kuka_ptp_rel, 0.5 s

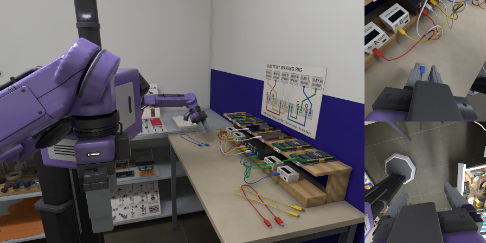R joints 135 106 75 142 -4 -159 86, 279 -360 315, 0 0 -100, 42 -91 0, 94. L joints 130 128 54 84 -51 -87 -50, 320 636 88, 52 -33 -79, -54 -84 0, 29. Torso joints 772. Base. Camera 479 -656 556, -22 93 -30, 97 22 -1

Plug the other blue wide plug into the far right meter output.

R: PTP_REL {A1 -0.14, A2 0.15, A3 0.23, A4 -0.01, A5 0.20, A6 -0.21, A7 0.03}
L: PTP_REL {A1 6.90, A2 0.90, A3 -8.77, A4 -6.56, A5 -2.61, A6 3.83, A7 -6.83}
